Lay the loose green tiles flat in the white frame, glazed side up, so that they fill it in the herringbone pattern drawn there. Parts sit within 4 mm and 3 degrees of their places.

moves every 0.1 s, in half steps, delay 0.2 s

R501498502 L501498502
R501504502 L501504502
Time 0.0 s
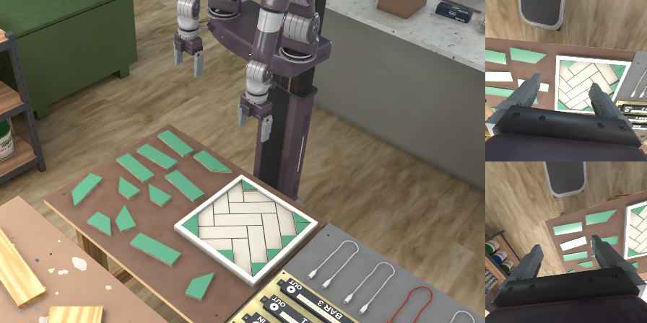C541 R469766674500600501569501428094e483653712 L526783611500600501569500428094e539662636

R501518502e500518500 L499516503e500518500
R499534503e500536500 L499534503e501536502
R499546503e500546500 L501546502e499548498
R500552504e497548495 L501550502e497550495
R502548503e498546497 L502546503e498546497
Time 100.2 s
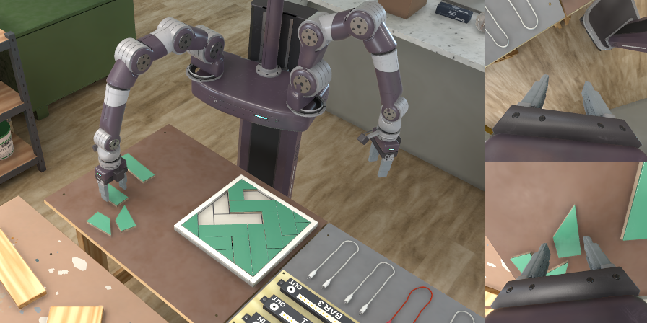C541 R413838589501600500563499577066e433718612 L624794585500600500479500598066e596677606

R500512502
hold
hold
R500498502500500500481
hold
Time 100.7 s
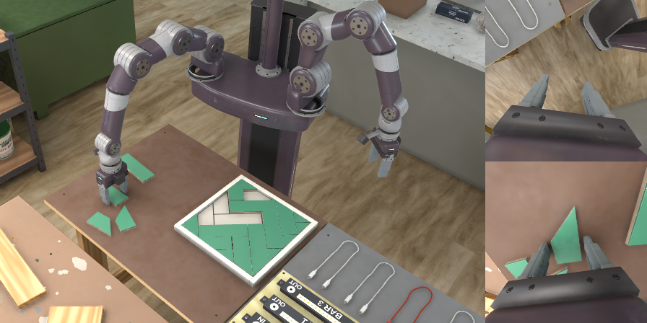C541 R413842589501600500563499577066e432722612 L624794585500600500479500598066e596677606

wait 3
R500498502500500500494
hold
hold
R500486502
R502474502
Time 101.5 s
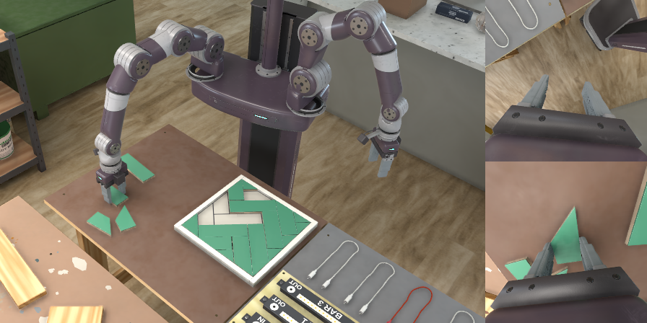C541 R413842589501600501563499577051e433722612 L624794585500600500479500598066e596677606

R516460497500504500500
R535452492500510500500
R562450485500518500500
R584456479500524498500
R603474473500530498500
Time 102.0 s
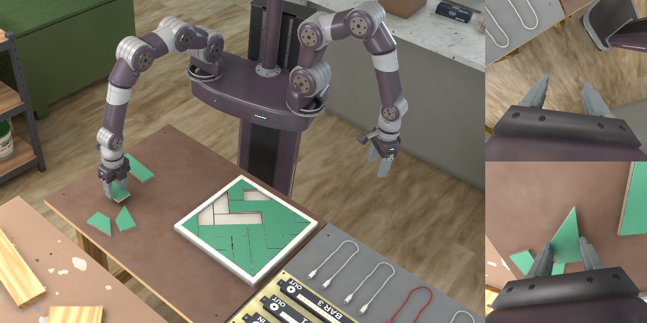C541 R416835588500600500566500575051e436715611 L624794585500600500479500598066e596677606

R617490471500536498500
R624498469500536498500
R624498469500536498500
R624500469500536498500
R624500469500536498500
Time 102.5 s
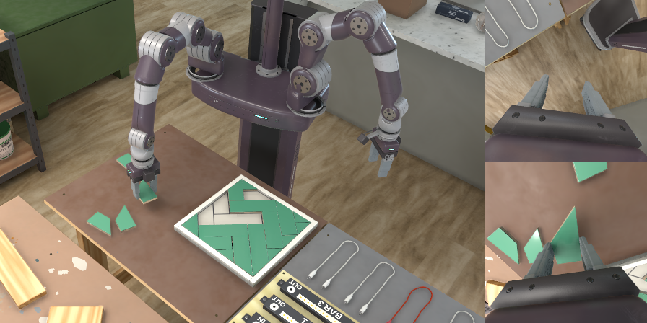C541 R443829581500600500584500554051e454707604 L625794585500600500479500598066e596677606

R624502469500536498500
R621504470500536498500
R609514474499532496500
R593522477497528496500
R567522486498520498500
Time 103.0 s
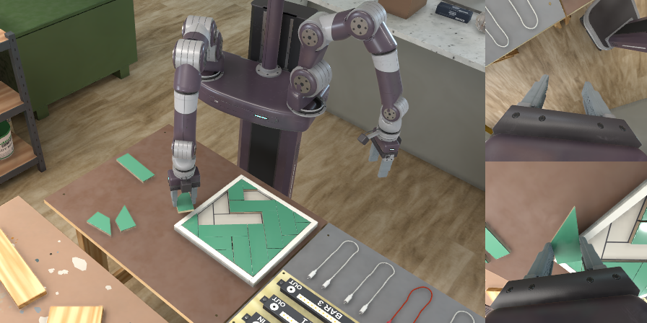C541 R475830572499600501597501524051e477708598 L625794585500600500479500598066e596677606

R543514492500512498500
R522508496500506498500
R508502499
hold
hold
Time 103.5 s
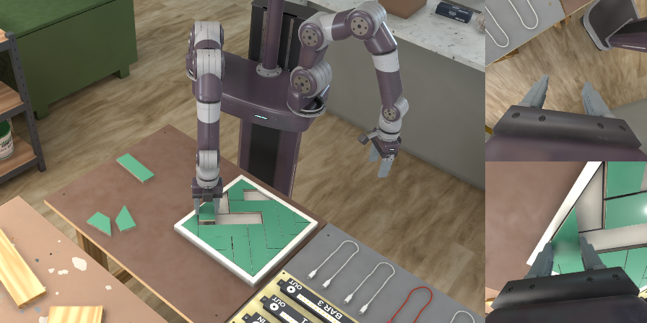C541 R490834569500600501600500508051e488713596 L625794585500600500479500598066e596677606

R500498502500502500500
hold
hold
hold
hold
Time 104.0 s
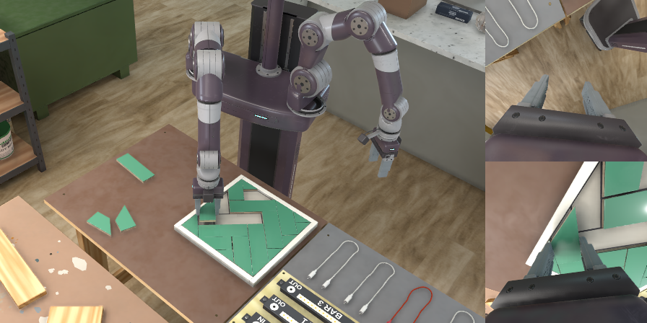C541 R491834568500600500600500507051e489713596 L625794585500600500479500598066e596677606

hold
R496498503
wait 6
R498500500
R496504499
R494506499
R496508503
R498508502
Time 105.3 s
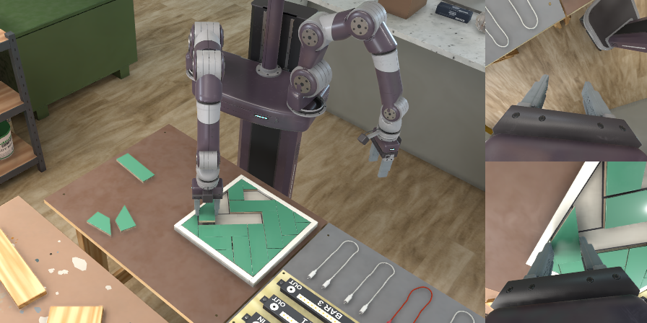C541 R490835568500600501600500507051e488714595 L625794585500600500479500598066e596677606

R500508502
R498506502
R496504503
R494500501
hold
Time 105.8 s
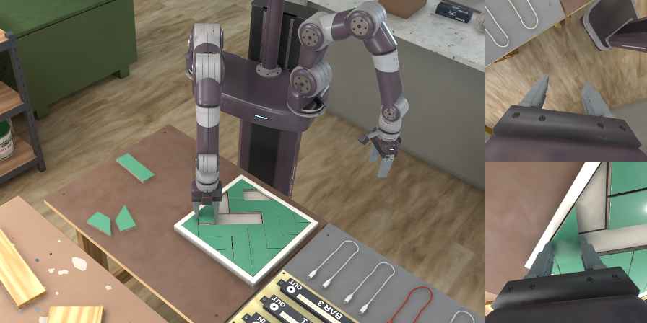C541 R490837568500600501600500507051e488716595 L625794585500600500479500598066e596677606

hold
R498500502
hold
hold
hold
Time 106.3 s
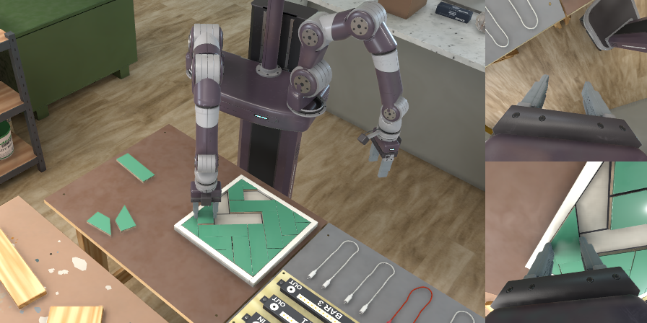C541 R489838568500600500600500508051e488716595 L625794585500600500479500598066e596677606

R498498502500500500510
R498498502500500500504
hold
hold
hold
hold
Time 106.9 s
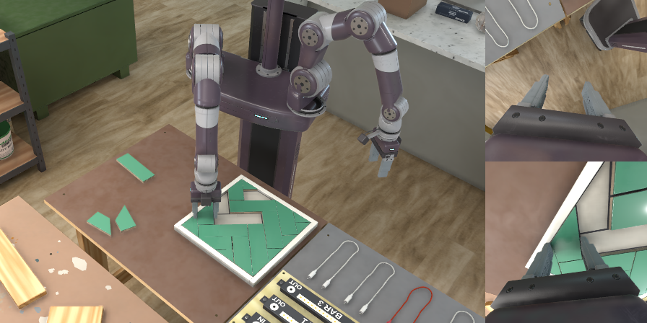C541 R489838568500600501600500508055e487716595 L625794585500600500479500598066e596677606

R498486502
R496474503
R484468501500496500500 L499498504
R465470498500492500500
R438480495500488500500
R415492493500484500500
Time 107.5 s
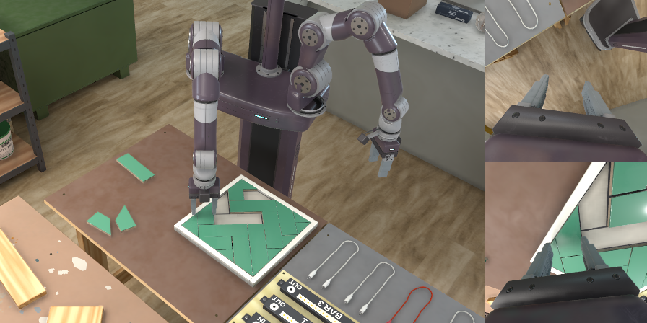C541 R487833568500600501600500510055e486713596 L625794585500600500479500598066e596677606

R397498490500480500500
R384498491500478500500
R377500492500478502500
R376498490500476502500
R376498490500476502500
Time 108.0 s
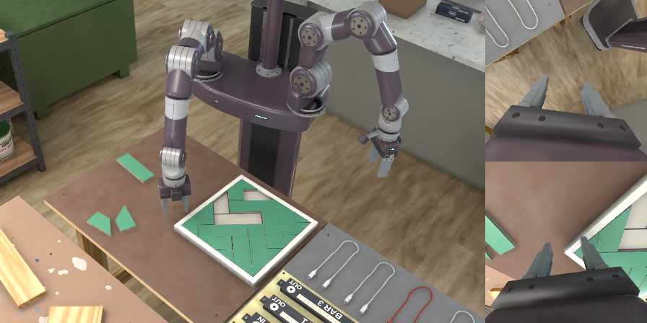C541 R462831565501600501597499526055e470712597 L625794585500600500479500598066e596677606

R379500492498476502500
R391510491498478502500
R407518493500482502500
R434520496500488502500
R457514498498492502500
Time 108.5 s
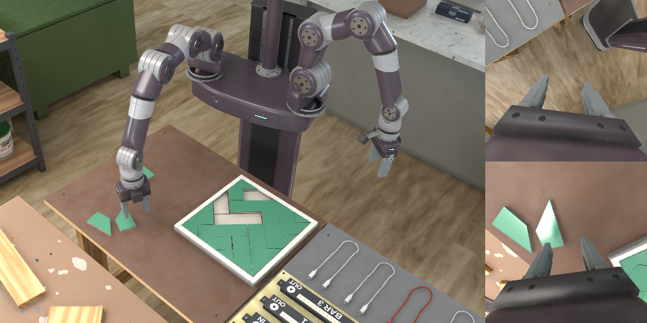C541 R432832562501600501589499545055e451718599 L624794585500600500479500598066e596677606

R478506500
R492502501
R498500500500500500500
hold
hold
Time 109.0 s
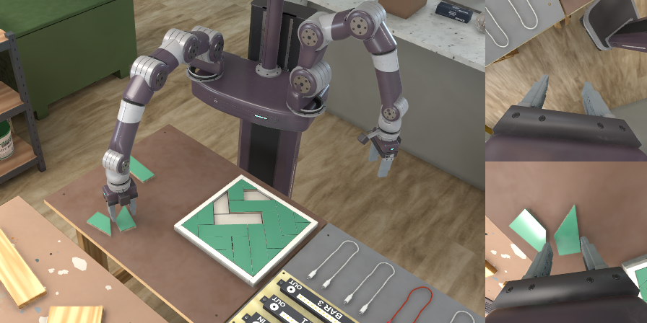C541 R424835561500600501587499550055e445725600 L625794585500600500479500598066e596677606

hold
R501510506500500500503
R503520506
R503526506
R501524504
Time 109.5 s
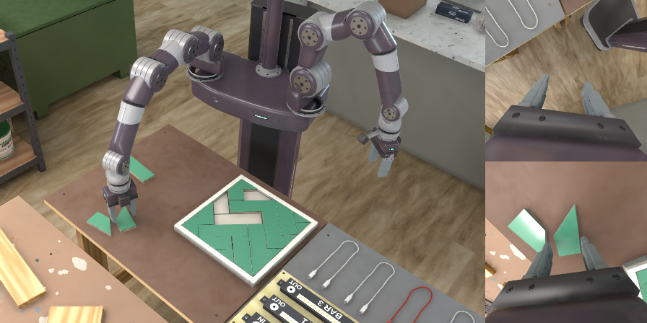C541 R424837562501600501587499550055e445726600 L625794585500600500479500598066e596677606

R501520504
R500512502
hold
hold
R498498502500500500489
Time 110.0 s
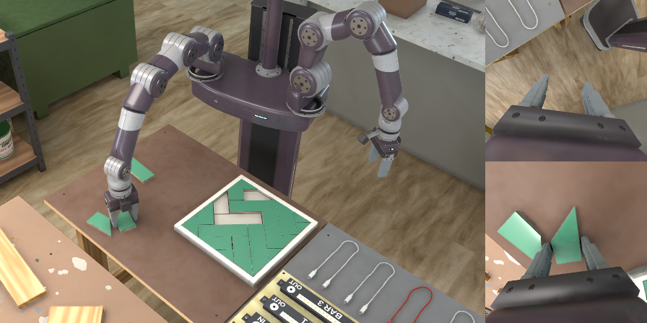C541 R425842562501600501587499550058e445731599 L624794585500600500479500598066e596677606

hold
hold
R500498502
R500498502500500500494
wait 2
R500486502
R502474502
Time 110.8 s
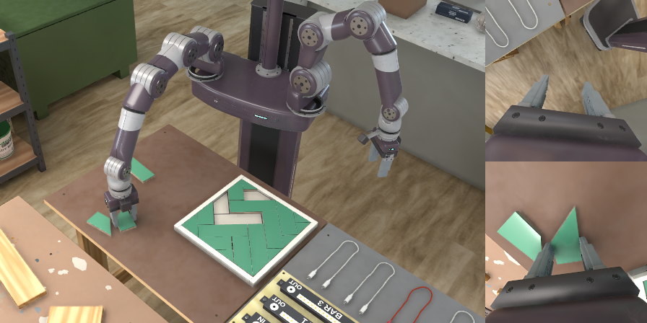C541 R424842562501600501587499550051e445731599 L624794585500600500479500598066e596677606

R515460505500502500500
R534450510500506500500
R560450517500510500500
R584456523500514500500
R602472526500516500500
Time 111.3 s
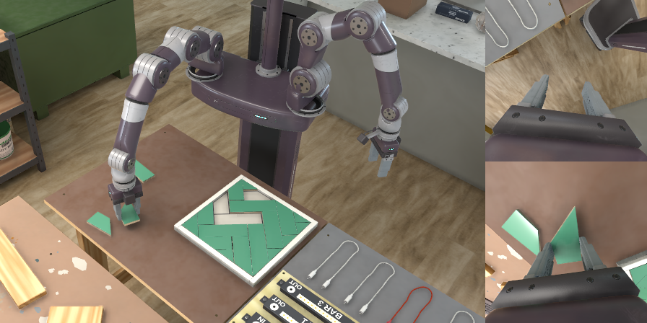C541 R429834563500600501588500547051e447722600 L624794585500600500479500598066e596677606

R615490530502518498500
R622498533502520498500
R622500533500520498500e575474488 Le498500500
R622500533500520498500
R622500535500520498500
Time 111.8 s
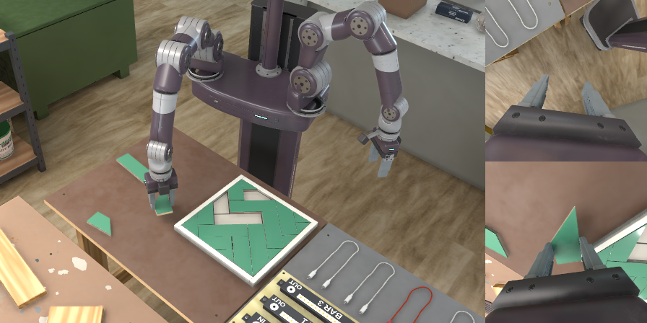C541 R458829570499600501595500532051e463710599 L625794585500600500479500598066e596677606

R622500535500518498500
R622502535502518498500
R609512529502518498500
R592522526500516498500
R565522521500510498500
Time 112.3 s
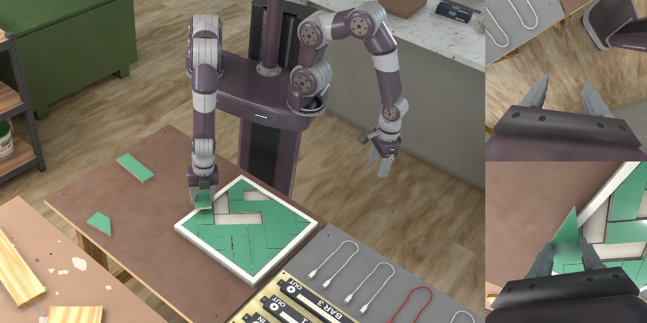C541 R489830578499600501599501516051e486706599 L625794585500600500479500598066e596677606

R541516513500506498500
R521508506
hold
R502498502
hold
